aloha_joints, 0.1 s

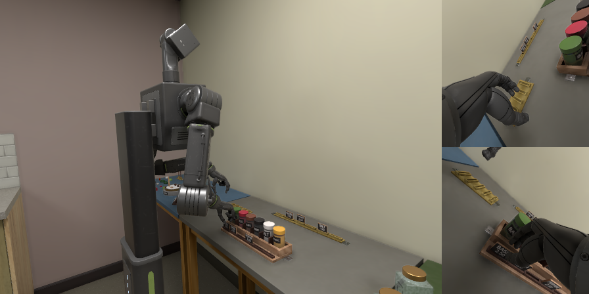R joints -19 15 -53 105 -52 -61 74, 277 -22 882, 18 0 -98, 98 -6 18, 15, tips 13 25 104, 20 53 106, 5 53 105, -8 34 55, -18 33 50. L joints -16 25 -13 121 -156 61 172, 372 168 957, 0 0 -100, -87 50 0, 45, tips 13 -10 105, 20 -68 105, 6 -68 106, -9 -34 55, -18 -33 50. Torso joints 938. Base. Camera -328 -899 1341, 55 83 -11, 83 -56 -3
[-0.274, 0.435, -0.230, 2.106, -2.720, 1.065, 3.010, 0.56, 0.013, -0.010, 0.105, 0.020, -0.068, 0.105, 0.006, -0.068, 0.106, -0.009, -0.034, 0.055, -0.018, -0.033, 0.050, -0.327, 0.256, -0.928, 1.831, -0.904, -1.070, 1.292, 0.19, 0.013, 0.025, 0.104, 0.020, 0.053, 0.106, 0.005, 0.053, 0.105, -0.008, 0.034, 0.055, -0.018, 0.033, 0.050, 0.938, 0.000, 0.000, 0.000]

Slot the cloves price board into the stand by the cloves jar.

[-0.274, 0.435, -0.230, 2.105, -2.720, 1.066, 3.010, 0.56, 0.013, -0.010, 0.105, 0.020, -0.067, 0.105, 0.006, -0.069, 0.105, -0.009, -0.034, 0.056, -0.018, -0.032, 0.050, -0.322, 0.270, -0.914, 2.013, -0.821, -1.175, 1.139, 0.20, 0.013, 0.025, 0.104, 0.019, 0.054, 0.106, 0.005, 0.053, 0.105, -0.008, 0.034, 0.056, -0.017, 0.032, 0.051, 0.938, 0.000, 0.000, 0.000]
